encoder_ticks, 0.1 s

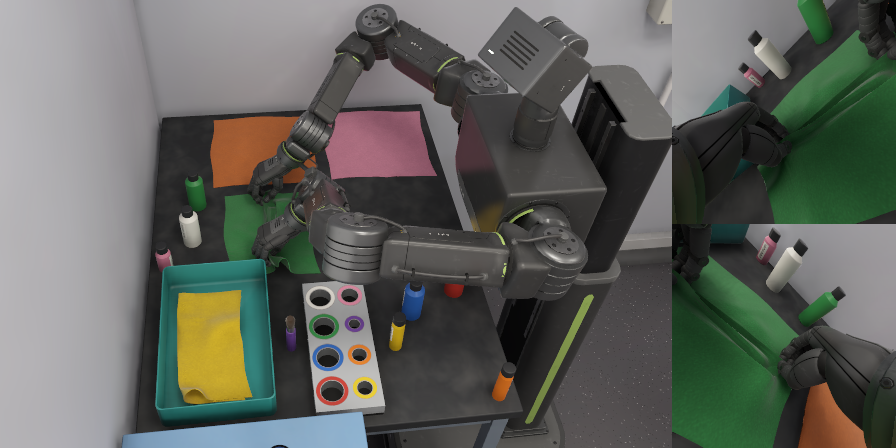R joints 95 64 -115 120 -137 54 -106, 499 -247 12, 0 0 -100, 100 2 0, 0, tips 15 47 98, 18 56 105, 4 57 104, -10 50 101, -24 55 92. L joints 99 0 -118 95 58 -70 110, 496 -87 12, 0 0 -100, -100 -3 0, 0, tips 14 -42 100, 17 -54 105, 3 -55 103, -11 -53 103, -23 -53 91. Torso joints 609. Base. Camera 505 853 1107, -10 -68 -73, -99 12 3
3123,2777,738,3412,494,2666,839,0,15,47,98,18,56,105,4,57,104,-10,50,101,-24,55,92,3175,2044,708,3129,2704,1257,3297,0,14,-42,100,17,-54,105,3,-55,103,-11,-53,103,-23,-53,91,609,0,0,2048

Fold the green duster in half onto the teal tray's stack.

3122,2775,737,3408,498,2665,837,0,16,63,87,17,38,98,4,49,102,-10,48,100,-24,54,92,3172,2044,707,3126,2707,1259,3294,0,17,-64,86,17,-32,97,4,-51,102,-11,-52,102,-23,-53,91,609,0,0,2048
